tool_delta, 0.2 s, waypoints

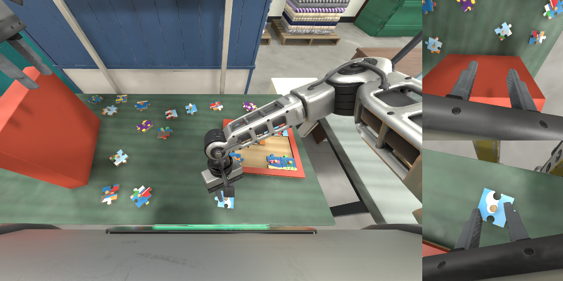R 49 485 104, 17 91 -37, -91 0 -41, 33. L -399 189 300, 0 100 0, 7 0 -100, 44. Base. Head 0 57. Camera 533, 0 84 55, 100 0 0

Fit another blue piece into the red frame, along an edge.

R496501518500500500500 L500500500 B500500500
